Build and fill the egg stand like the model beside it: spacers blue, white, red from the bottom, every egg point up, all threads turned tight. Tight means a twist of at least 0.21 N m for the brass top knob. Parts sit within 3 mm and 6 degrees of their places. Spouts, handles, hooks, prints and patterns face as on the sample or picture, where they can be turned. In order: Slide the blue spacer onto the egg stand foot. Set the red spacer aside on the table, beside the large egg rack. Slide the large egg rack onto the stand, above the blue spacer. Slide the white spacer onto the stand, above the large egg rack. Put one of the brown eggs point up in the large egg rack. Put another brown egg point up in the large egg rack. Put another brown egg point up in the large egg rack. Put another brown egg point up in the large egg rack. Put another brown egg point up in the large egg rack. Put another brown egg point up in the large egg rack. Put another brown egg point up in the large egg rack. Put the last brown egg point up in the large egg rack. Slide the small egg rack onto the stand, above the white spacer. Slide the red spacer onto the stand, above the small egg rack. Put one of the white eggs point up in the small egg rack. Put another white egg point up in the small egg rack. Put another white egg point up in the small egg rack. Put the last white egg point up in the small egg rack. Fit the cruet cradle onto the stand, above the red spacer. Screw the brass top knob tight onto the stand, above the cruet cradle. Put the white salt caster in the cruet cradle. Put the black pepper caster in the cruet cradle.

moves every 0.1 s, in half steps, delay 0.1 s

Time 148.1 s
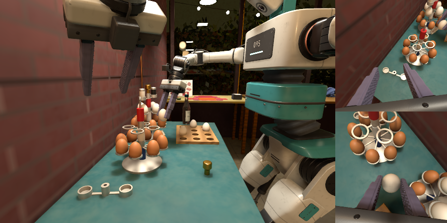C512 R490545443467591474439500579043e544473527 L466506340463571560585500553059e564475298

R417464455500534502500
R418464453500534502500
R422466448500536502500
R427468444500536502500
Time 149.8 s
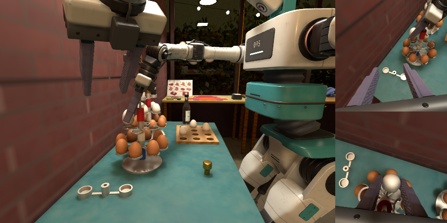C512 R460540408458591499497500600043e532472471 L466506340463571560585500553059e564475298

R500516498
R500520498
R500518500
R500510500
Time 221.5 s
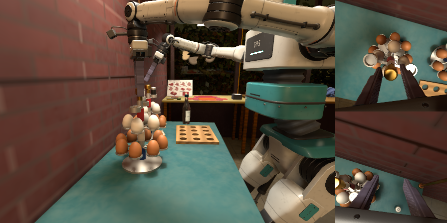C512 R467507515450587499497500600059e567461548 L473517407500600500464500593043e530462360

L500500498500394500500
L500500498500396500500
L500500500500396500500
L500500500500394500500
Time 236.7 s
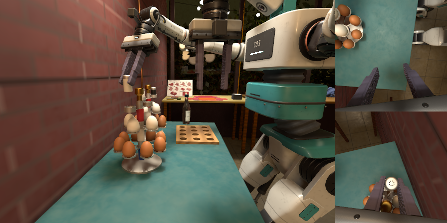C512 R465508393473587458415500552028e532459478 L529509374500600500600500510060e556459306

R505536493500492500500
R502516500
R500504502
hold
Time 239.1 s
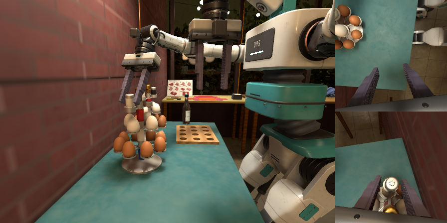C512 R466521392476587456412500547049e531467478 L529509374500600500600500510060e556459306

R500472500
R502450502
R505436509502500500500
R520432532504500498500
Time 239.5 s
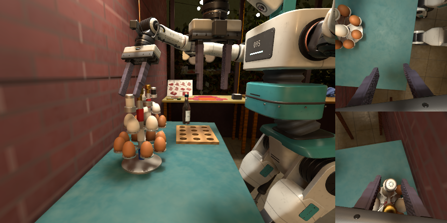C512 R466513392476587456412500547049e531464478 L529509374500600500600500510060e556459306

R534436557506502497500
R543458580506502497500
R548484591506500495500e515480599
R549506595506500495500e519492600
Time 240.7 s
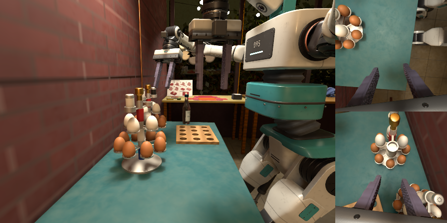C512 R492514449480591465413500550049e548461531 L529509374500600500600500510060e556459306

R527544596504500498500e557518560
R523546596504500496500
R519546595504500496500
R517550595506500497500 L500500500
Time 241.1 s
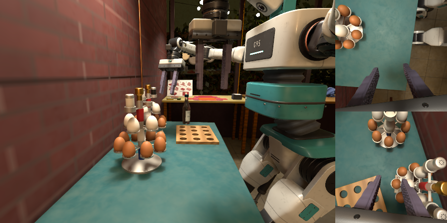C512 R498524470482593467413500550049e560465544 L529509374500600500600500510060e556459306

R513548595506500497500
R509548596
R505550596504500498500
R498552595504500498500
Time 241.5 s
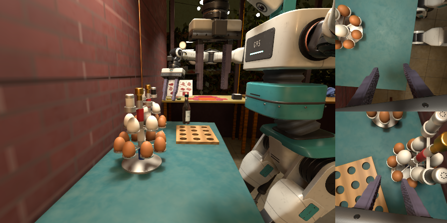C512 R500534491483594470413500550049e572471552 L529509374500600500600500510060e556459306

R494554593506498497500
R488554592
R482554591504500498500e504508504
R475556587504500498500e487506495
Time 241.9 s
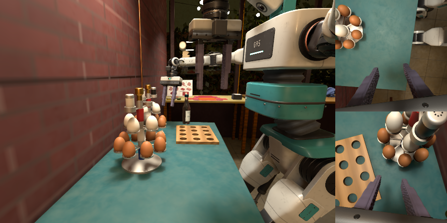C512 R498546512485595472413501549049e579475555 L529509374500600500600500510060e556459306

R469556582506498499500
R466558570506498499500
R466556556506498499500
R476544535506500499500
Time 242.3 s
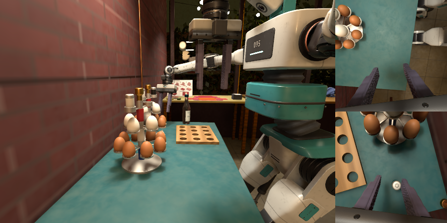C512 R492559529487596475412501548049e574477553 L529509374500600500600500510060e556459306

R488530515504500500500
R494516505
hold
hold
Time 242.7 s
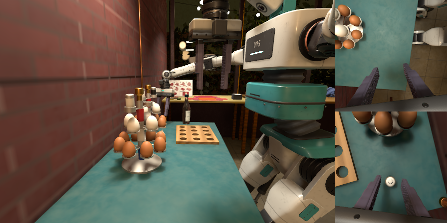C512 R489565532488596477412500547049e570480551 L529509374500600500600500510060e556459306

hold
R500510500
R500524500
R500542498
R500552498
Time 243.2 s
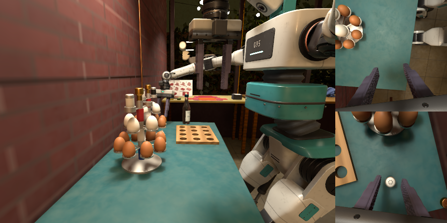C512 R489567532488596477412500547049e569481550 L529509374500600500600500510060e556459306

R502544500
R500530500
R500514500
R500504500
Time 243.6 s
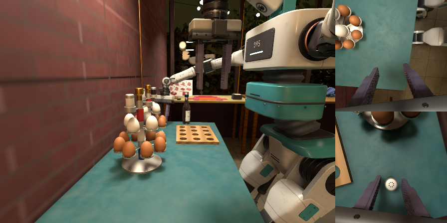C512 R489577532488596477412500547049e567485549 L529509374500600500600500510060e556459306

hold
hold
R500500500500500500473
hold
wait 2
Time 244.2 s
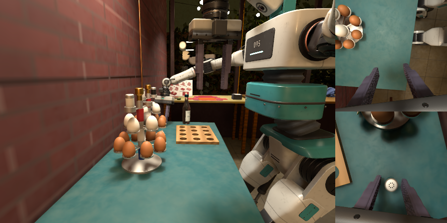C512 R489577532487596477412500547038e567485549 L529509374500600500600500510060e556459306

hold
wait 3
R500488500
R502472496
R508454477
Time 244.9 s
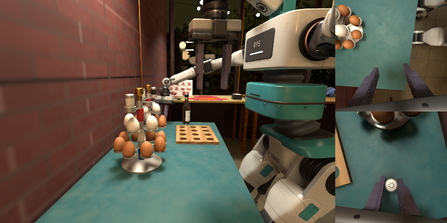C512 R489576532488597477412500547028e568485549 L529509374500600500600500510060e556459306

R517442454
R523434437
R522432427
R521430421500500498500e507472505
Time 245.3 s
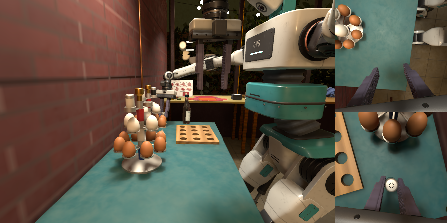C512 R492564523487597477412499547028e572480552 L529509374500600500600500510060e556459306

R519430421e498472500
R517434420e491478495
R515436418e483478490
R513436416
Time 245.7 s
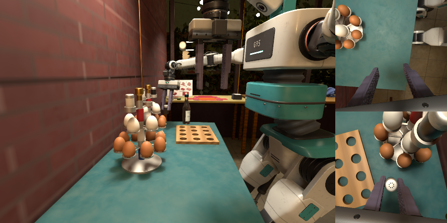C512 R497549505488597478412500548028e572474552 L529508374500600500600500510060e556458306

R511436414
R506438413
R504442411
R500444409
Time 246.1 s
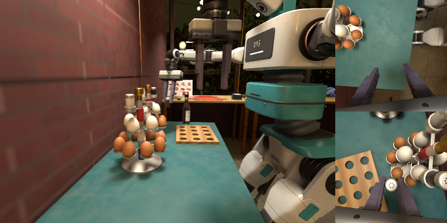C512 R499535487488597478412500548028e566469548 L529509374500600500600500510060e556459306

R498446410
R494448408e450464449
R488452407
R483456405
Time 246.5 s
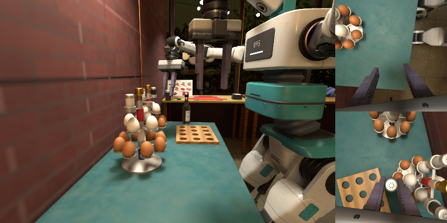C512 R498523466488597477412500547028e555463539 L529509374500600500600500510060e556459306

R477460404
R471466403
R465474403
R459482406
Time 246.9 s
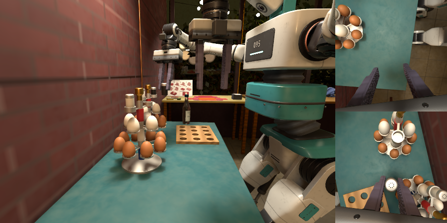C512 R494514445489597478412501547028e543457522 L529509374500600500600500510060e556459306

R452490409
R447500419
R448508433
R463514458
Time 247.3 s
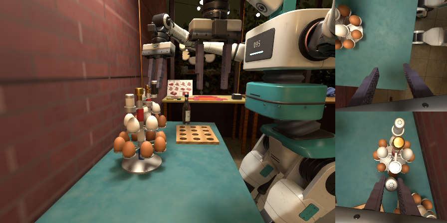C512 R484512425489597478412501547028e535456501 L529509374500600500600500510060e556459306

R480516480
R489510495
hold
hold
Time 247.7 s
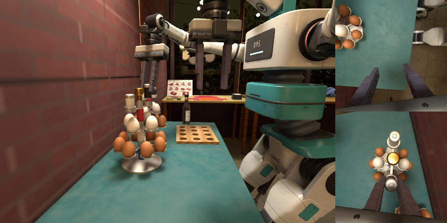C512 R478515419488597477412500547028e533458493 L529509374500600500600500510060e556459306

hold
R500508500
R500516500
R500520500
R500522500
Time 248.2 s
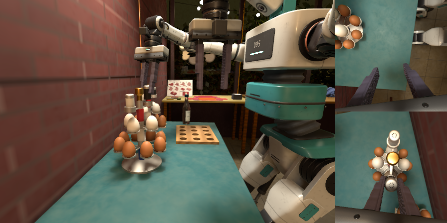C512 R478517419488597477412500547028e533459493 L529509374500600500600500510060e556459306

R500520500
R500518500
hold
hold
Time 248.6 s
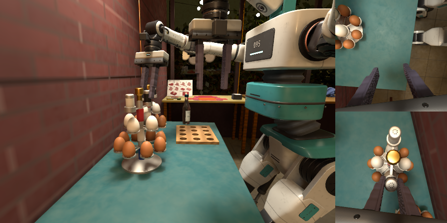C512 R478521419488597477412500547028e532461493 L529509374500600500600500510060e556459306

hold
R500500500500500500532
hold
hold
hold
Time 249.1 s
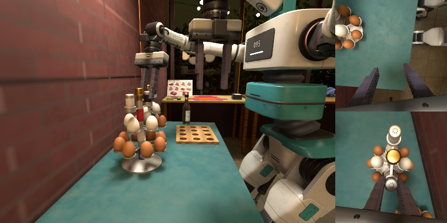C512 R478522419488597477412500547038e532461493 L529509374500600500600500510060e556459306

hold
hold
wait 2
R500488500
R502474502
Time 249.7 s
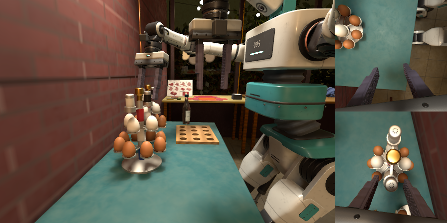C512 R478521419488597477412500547060e532461493 L529509374500600500600500510060e556459306

R508464513
R518460532
R534464555e519474564
R551470575
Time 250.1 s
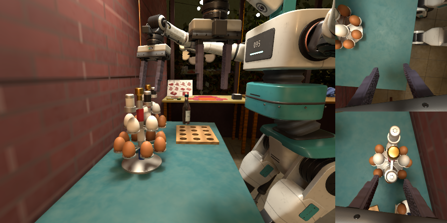C512 R481513424488597477412500547060e534457497 L529509374500600500600500510060e556459306

R559476582
R565482581
R571488579
R573490578
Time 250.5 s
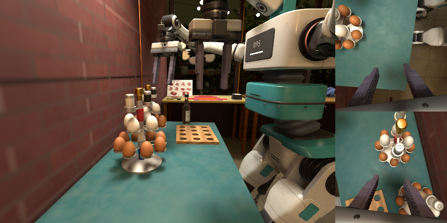C512 R494508441487596477412500547060e541454517 L529509374500600500600500510060e556459306

R575492576
R579496574
R580500572e568506573
R580502568
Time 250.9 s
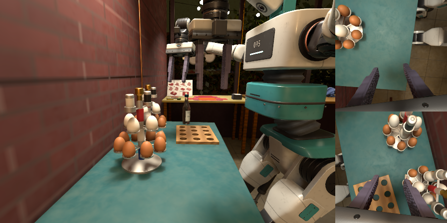C512 R511507458487596477412500547060e554455536 L529509374500600500600500510060e556459306

R575506562
R568506553
R550506537
R531504523
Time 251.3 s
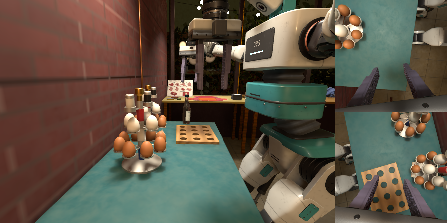C512 R527508470487596477412500548060e570459549 L529509374500600500600500510060e556459306

R515502510
L500500500
hold
hold
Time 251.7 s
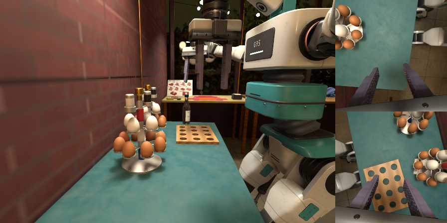C512 R530508472488597477412500547060e574460552 L529509374500600500600500510060e556459306

hold
hold
hold
hold
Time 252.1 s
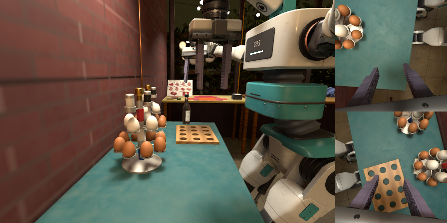C512 R530508472488597477412500547060e573460552 L529509374500600500600500510060e556459306

hold
hold
hold
hold
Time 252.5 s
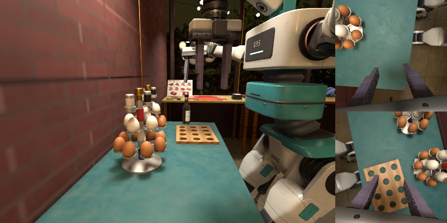C512 R530508472488597477412500547060e573460552 L529509374500600500600500510060e556459306

done
